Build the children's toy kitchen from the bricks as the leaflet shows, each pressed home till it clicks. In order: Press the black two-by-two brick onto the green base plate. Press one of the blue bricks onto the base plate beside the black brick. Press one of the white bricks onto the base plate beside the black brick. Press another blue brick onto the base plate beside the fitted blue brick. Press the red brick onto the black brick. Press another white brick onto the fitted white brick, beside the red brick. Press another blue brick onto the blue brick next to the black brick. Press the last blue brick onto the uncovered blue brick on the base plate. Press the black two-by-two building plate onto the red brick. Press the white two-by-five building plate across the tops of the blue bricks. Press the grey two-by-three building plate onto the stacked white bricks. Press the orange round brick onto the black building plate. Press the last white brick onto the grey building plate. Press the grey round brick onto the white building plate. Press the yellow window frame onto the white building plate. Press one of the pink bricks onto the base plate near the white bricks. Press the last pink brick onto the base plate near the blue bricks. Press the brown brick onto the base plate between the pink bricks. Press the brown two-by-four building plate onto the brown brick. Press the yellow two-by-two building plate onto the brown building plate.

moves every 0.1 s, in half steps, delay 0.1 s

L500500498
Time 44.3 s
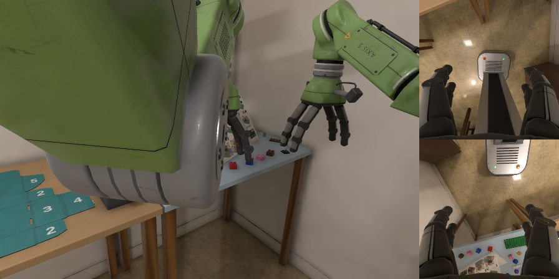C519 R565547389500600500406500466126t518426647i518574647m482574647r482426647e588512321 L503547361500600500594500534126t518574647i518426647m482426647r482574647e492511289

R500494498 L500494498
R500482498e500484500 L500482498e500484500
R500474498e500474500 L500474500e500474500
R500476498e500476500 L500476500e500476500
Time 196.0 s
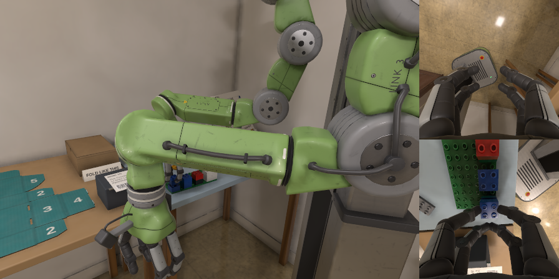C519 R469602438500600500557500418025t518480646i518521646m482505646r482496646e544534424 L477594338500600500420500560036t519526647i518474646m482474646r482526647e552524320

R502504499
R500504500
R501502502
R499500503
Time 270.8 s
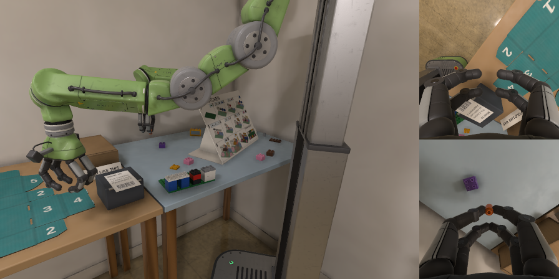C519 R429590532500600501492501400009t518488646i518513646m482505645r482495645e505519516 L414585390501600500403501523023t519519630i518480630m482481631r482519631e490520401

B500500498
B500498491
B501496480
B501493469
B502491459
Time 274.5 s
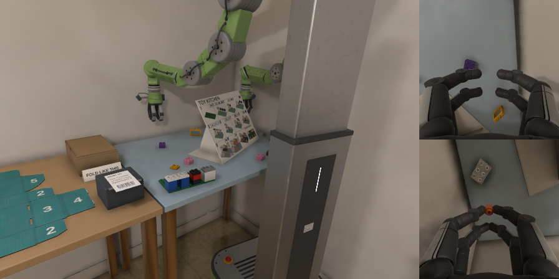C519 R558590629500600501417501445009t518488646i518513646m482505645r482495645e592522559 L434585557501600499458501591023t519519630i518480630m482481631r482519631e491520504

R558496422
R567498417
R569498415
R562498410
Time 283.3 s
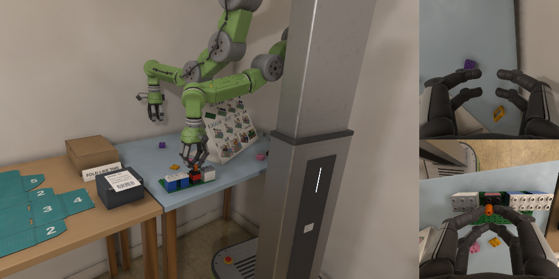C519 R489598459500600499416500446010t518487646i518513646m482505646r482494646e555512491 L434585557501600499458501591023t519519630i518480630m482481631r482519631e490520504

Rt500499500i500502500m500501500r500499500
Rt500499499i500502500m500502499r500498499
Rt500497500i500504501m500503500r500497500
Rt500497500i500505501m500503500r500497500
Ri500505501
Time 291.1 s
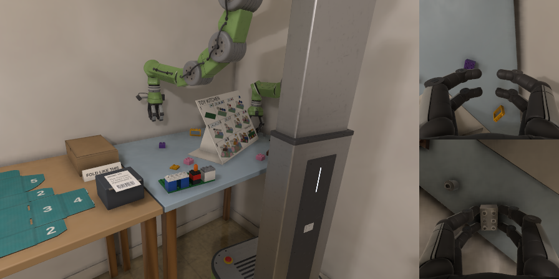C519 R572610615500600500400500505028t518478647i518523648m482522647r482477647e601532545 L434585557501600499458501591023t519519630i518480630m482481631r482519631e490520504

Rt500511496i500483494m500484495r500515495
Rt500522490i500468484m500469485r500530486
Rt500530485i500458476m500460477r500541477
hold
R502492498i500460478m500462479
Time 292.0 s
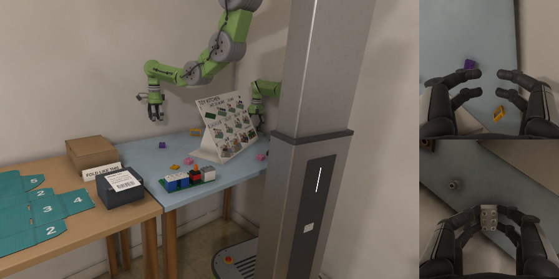C519 R572606615500600500400499505025t519480646i518521646m482520646r482479646e601532544 L434585557501600499458501591023t519519630i518480630m482481631r482519631e490520504

R502468498
R500476498
R500486498
hold
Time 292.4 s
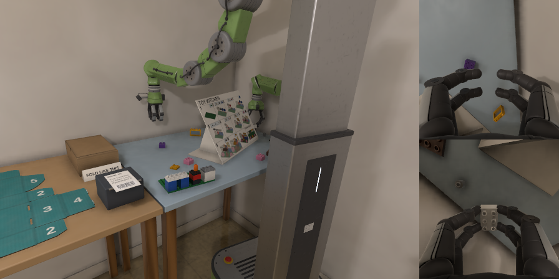C519 R572601615499600500400499505025t519480646i518521646m482520646r482479646e601532544 L435585557501600499458501591023t519519630i518480630m482481631r482519631e490520504

R502498500
hold
R502498498
hold
R503496492500498500500
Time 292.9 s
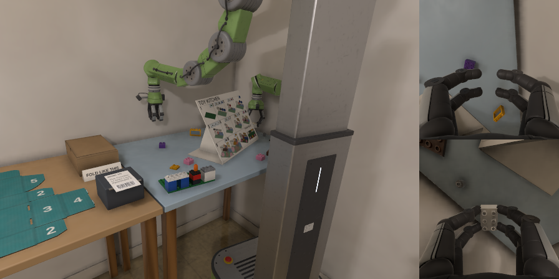C519 R572601615500600500400500505025t519480646i518521646m482520646r482479646e601532544 L434585557501600499458501591023t519519630i518480630m482481631r482519631e490520504

R506492485500494500500
R514486474500490500500
R520480461500486500500
R528474446500482500500
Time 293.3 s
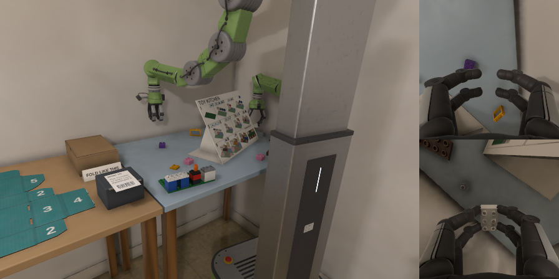C519 R574599611500600500400500499025t519480646i518521646m482520646r482479646e604534538 L434585557501600499458501591023t519519630i518480630m482481631r482519631e490520504

R536468435500478500500
R539466427500474500500
R534464422498472500500
R521466424498474500500
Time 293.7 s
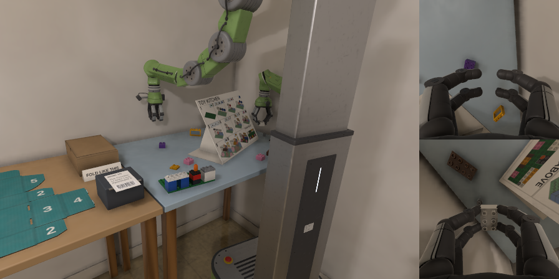C519 R581592597499600501402499482025t519480646i518521646m482520646r482479646e610535523 L435585557501600499458501591023t519519630i518480630m482481631r482519631e490520504

R506470430500476498500
R494476443498480498500
R490482456498484500500
R490486470498490500500
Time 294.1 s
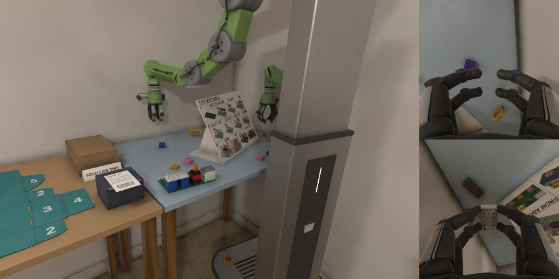C519 R582586584500600500406500466025t519480646i518521646m482520646r482479646e614534513 L435585557501600499458501591023t519519630i518480630m482481631r482519631e490520504

R493492481498494500500
R498496490
hold
R500498498
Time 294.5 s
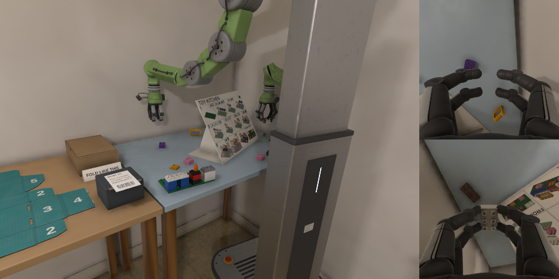C519 R581584580500600500407500462025t519480646i518521646m482520646r482479646e615533512 L434585557501600499458501591023t519519630i518480630m482481631r482519631e490520504

hold
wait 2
B499504498
B494513492
B489527484
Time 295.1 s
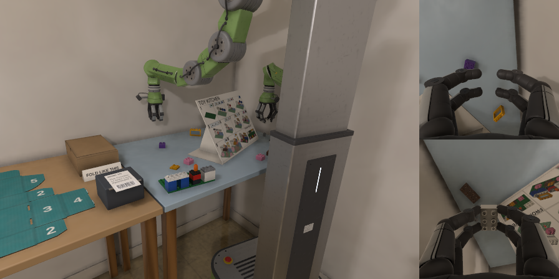C519 R581585579500600499407500463025t519480646i518521646m482520646r482479646e613533510 L434585557500600499459501591023t519519630i518480630m482481631r482519631e489520503

R497496492502498500500 B484540476
B481548471
B480551470
B481549472
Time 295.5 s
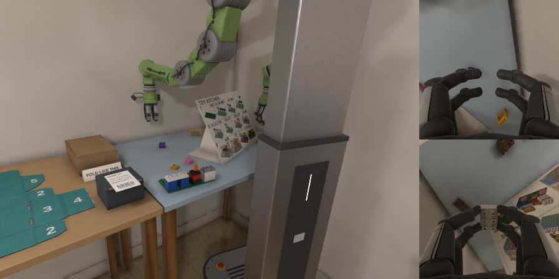C519 R574584562500600500405500470025t519480646i518521646m482520646r482479646e602533491 L426585552501600499466501594023t519519630i518480630m482481631r482519631e477520495

R502502504 B483541476
B488529482
B494515490
hold
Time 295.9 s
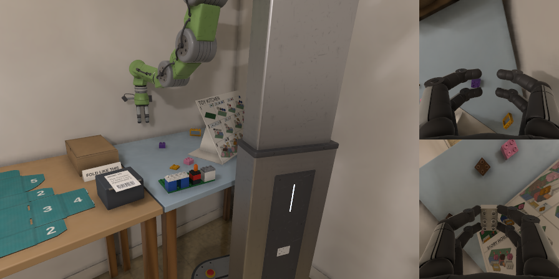C519 R568584551500600500403500475025t519480646i518521646m482520646r482479646e594533480 L420585549501600499472501596023t519519630i518480630m482481631r482519631e470520490

hold
hold
hold
hold
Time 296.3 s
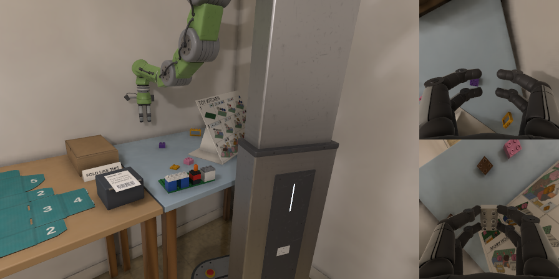C519 R570585553499600500403499475025t519480646i518521646m482520646r482479646e593533479 L422585551500600499472501596023t519519630i518480630m482481631r482519631e469520490

hold
hold
hold
hold
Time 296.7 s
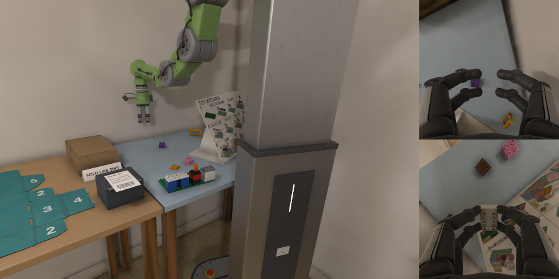C519 R569584551500600500403500475025t519480646i518521646m482520646r482479646e593533479 L421585549501600499472501596023t519519630i518480630m482481631r482519631e469520490

hold
hold
hold
hold
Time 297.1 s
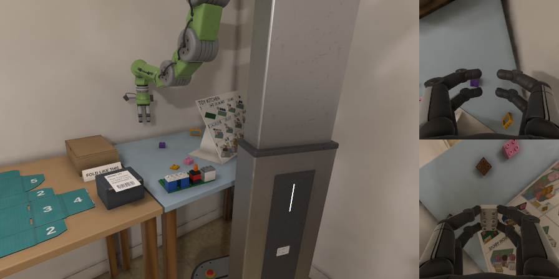C519 R569584552500600500403500475025t519480646i518521646m482520646r482479646e593533479 L422585550500600499472501596023t519519630i518480630m482481631r482519631e469520490

Ri501460477m501462478r501539478
hold
R498500494500498500500i501460477m501462478r501539478
R494500488500494500500i501460478m501462479r501539479
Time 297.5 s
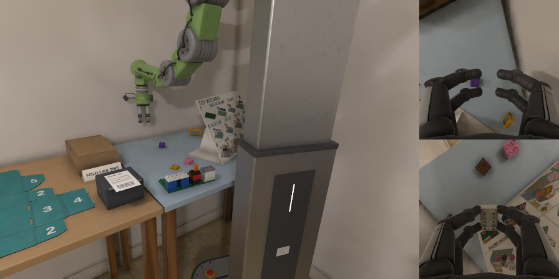C519 R569584551500600500403500475025t519480646i518521646m482520646r482479646e593533479 L421585550501600499472501596023t519519630i518480630m482481631r482519631e469520490

R488500478500488500500i501460478m501462479r501539479
R480500468500482500500i501460478m501462479r501539479
R470502456500474500500i501460477m501462478r501539478
R462502448500468502500i501460477m501462478r501539478
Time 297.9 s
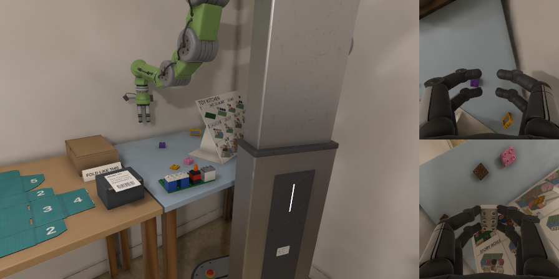C519 R565584546500600500406500465025t519480646i518521646m482520646r482479646e595533477 L421585550501600499472501596023t519519630i518480630m482481631r482519631e469520490

R460502442500466502500i501460478m501462479r501539479
R458502438500466500500i501460478m501462479r501539479
R456504438498464500500i501460478m501462479r501539479
R458504438498464502500i501460477m501462478r501539478
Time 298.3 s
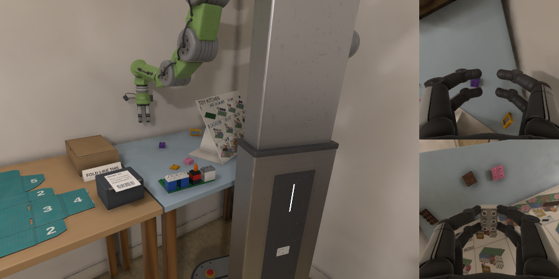C519 R555585532501600500421501439025t519480646i518521646m482520646r482479646e602532472 L421585550501600499472501596023t519519630i518480630m482481631r482519631e469520490

R458502438498464502500i501460477m501462478r501539478
R456502438500464502500i501460478m501462479r501539479
R456502440500464502500i501460478m501462479r501539479
R456504440498464502500i501460478m501462479r501539479
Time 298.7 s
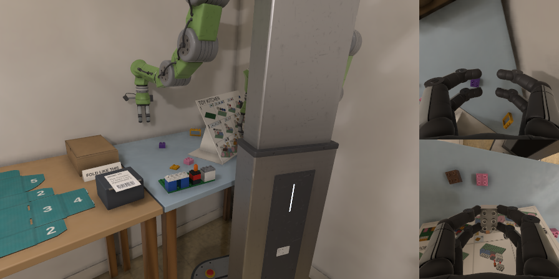C519 R547586520500600501437501422025t519480646i518521646m482520646r482479646e606532472 L421585550501600499472501596023t519519630i518480630m482481631r482519631e469520490

R456504438498464500500i501460477m501462478r501539478
R456502438498464500500i501460477m501462478r501539478
R456502440498464502500t499528486i501460477m501462478r501539478
R456502440498464502500i501460478m501462479r501539479
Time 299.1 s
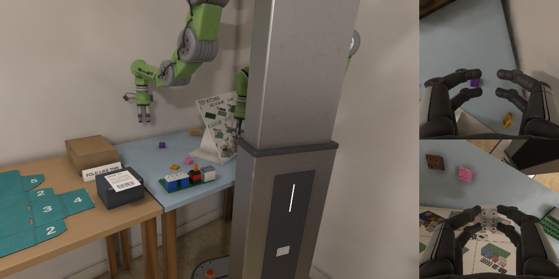C519 R536587506501600500464500407025t518480646i518521646m482520646r482479646e607532479 L421585550501600499472501596023t519519630i518480630m482481631r482519631e469520490

R456502438498464502500i501460478m501462479r501539479
R456502438498464502500i501460478m501462479r501539479
R456502440500464500500i501460478m501462479r501539479
R456502440500464500500i501460478m501462479r501539479
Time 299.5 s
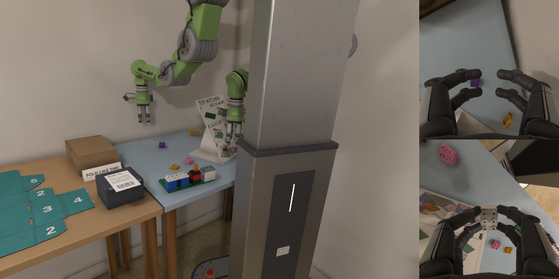C519 R526587492501600501490501400025t518480646i518520646m482520646r482479646e602534484 L421585550500600499472501596023t519519630i518480630m482481631r482519631e469520490

R456502438498464502500i501460478m501462479r501539479
R456502438498466502500i501460478m501462479r501539479
R458500440498466500500i501460478m501462479r501539479
R458500440498464500500i501460478m501462479r501539479 L502498498
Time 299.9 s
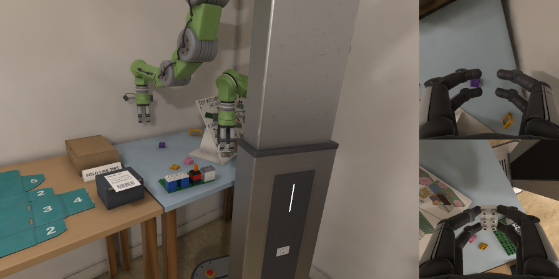C519 R518588481501600500514500401025t518480646i518520646m482520646r482479646e595534485 L421585550501600499472501596023t519519630i518480630m482481631r482519631e469520490

R456502440498464502500i501460478m501462479r501539479
R458502440498464502500i501460478m501462479r501539479
R462502444500466502500i501460478m501462479r501539479
R466506450500472500500i501460478m501462479r501539479
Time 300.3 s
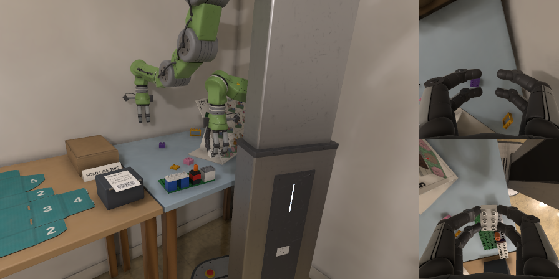C519 R507589466500600500543500410025t518480646i518520646m482520646r482479646e582534483 L421585550501600499472501596023t519519630i518480630m482481631r482519631e469520490

R476518462498478500500i501460478m501462479r501539479
R484528476498486502500i501460478m501462479r501539479
R494528488500492502500i501460478m501462479r501539479
R500520496i501460478m501462479r501539479
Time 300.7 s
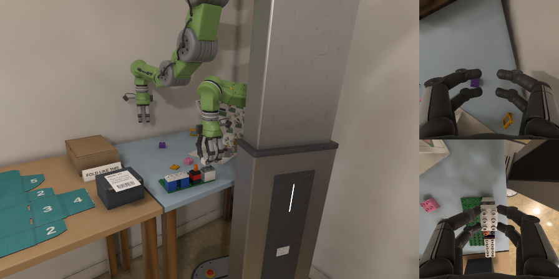C519 R503594461501600500553500415025t518480646i518520646m482520646r482479646e577534481 L421585550501600499472501596023t519519630i518480630m482481631r482519631e469520490

R502512498i501460478m501462479r501539479
Ri501460478m501462479r501539479
Ri501460478m501462479r501539479
Ri501460478m501462479r501539479
Ri501460478m501462479r501539479
Ri501460478m501462479r501539479
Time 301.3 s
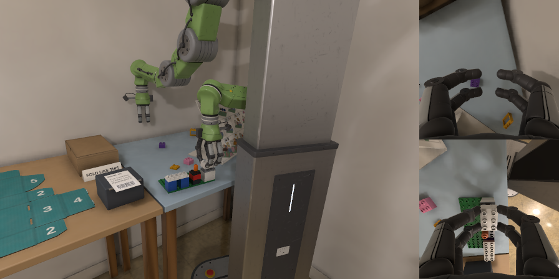C519 R503596460500600500553500415025t518480646i518520646m482520646r482479646e577534481 L421585550501600499472501596023t519519630i518480630m482481631r482519631e469520490

Ri501460478m501462479r501539478
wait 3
R502500502
R502502504500498500500
hold
R502502500
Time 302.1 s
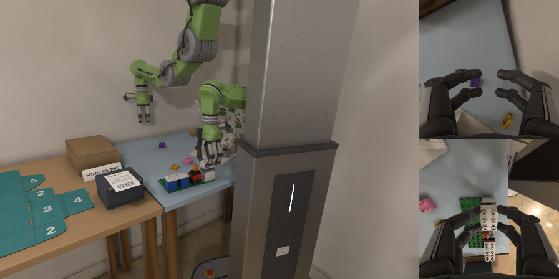C519 R503596461500600500554500416025t518480646i518520646m482520646r482479646e577534481 L421585550501600499472501596023t519519630i518480630m482481631r482519631e469520490

hold
R502502498
R502504498
R502506500
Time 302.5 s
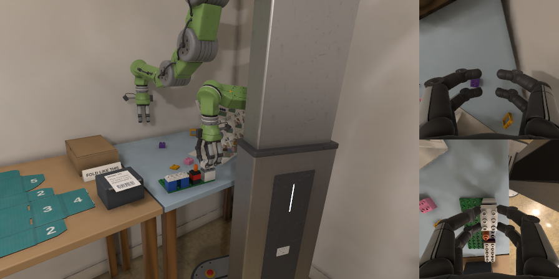C519 R503596461500600500554500416025t518480646i518520646m482520646r482479646e577534481 L421585550501600499472501596023t519519630i518480630m482481631r482519631e469520490

hold
R502502500
hold
R502502498
hold
R504502498
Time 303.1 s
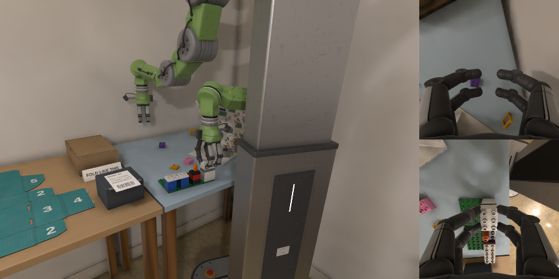C519 R503597461500600500554500416025t518480646i518520646m482520646r482479646e577534481 L421585550501600499472501596023t519519630i518480630m482481631r482519631e469520490

hold
R506504500
R504508500
R504512500
R504516500
R504520498
R504524498
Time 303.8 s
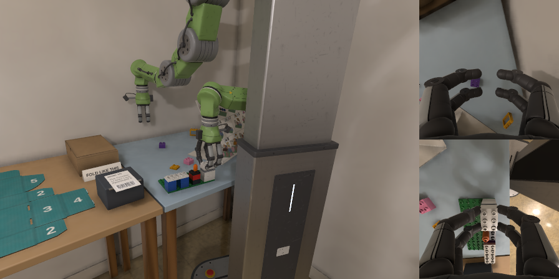C519 R503598461500600500554500416025t518480646i518521646m482520646r482480645e577534481 L422585550500600499472501596023t519519630i518480630m482481631r482519631e469520490

R504524500t501528487i500460478r500538480
hold
hold
hold
